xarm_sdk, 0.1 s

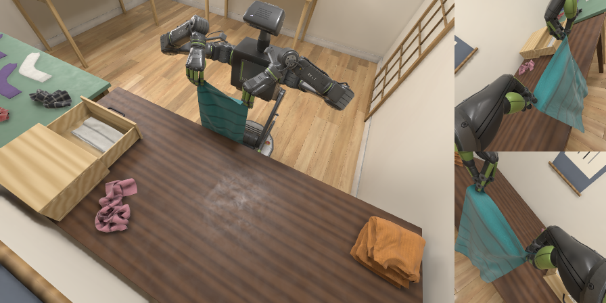R 438 -120 304, 13 6 -99, 90 42 15, 0, tips 11 43 123, 21 47 125, 3 50 127, -12 47 122, -27 49 109. L 437 110 305, 12 -9 -99, -77 62 -15, 0, tips 13 -57 121, 22 -51 126, 3 -46 125, -13 -47 122, -28 -49 109. Base. Camera 1057 329 886, -51 -24 -83, -49 87 5
right.set_servo_cartesian([438.3, -119.6, 304.3, 171.5, -0.1, 115.0])
right.set_gripper_position(0)
right.move_thumb(10.7, 43.1, 123.4)
right.move_index(21.3, 47.4, 124.7)
right.move_middle(2.9, 50.5, 126.9)
right.move_ring(-12.3, 46.7, 121.5)
right.move_little(-27.1, 48.9, 108.9)
left.set_servo_cartesian([437.4, 110.4, 304.6, -171.4, 0.2, -128.5])
left.set_gripper_position(0)
left.move_thumb(12.6, -56.8, 120.9)
left.move_index(22.3, -51.1, 125.9)
left.move_middle(2.8, -45.7, 124.6)
left.move_ring(-12.6, -46.9, 121.7)
left.move_little(-27.7, -49.0, 109.3)
base.move(0.0, 0.0, 0.0)

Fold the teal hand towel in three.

right.set_servo_cartesian([460.7, -119.5, 297.2, 170.9, -0.1, 115.1])
right.move_thumb(21.4, 82.4, 98.6)
right.move_index(17.9, 24.1, 111.7)
right.move_middle(5.6, 34.4, 117.8)
right.move_ring(-12.0, 46.8, 121.4)
right.move_little(-27.2, 48.8, 108.9)
left.set_servo_cartesian([460.0, 110.6, 297.1, -171.0, 0.3, -128.4])
left.move_thumb(20.9, -88.1, 99.5)
left.move_index(18.5, -25.2, 112.5)
left.move_middle(5.7, -35.6, 118.4)
left.move_ring(-12.6, -47.0, 121.7)
left.move_little(-27.7, -49.7, 109.3)
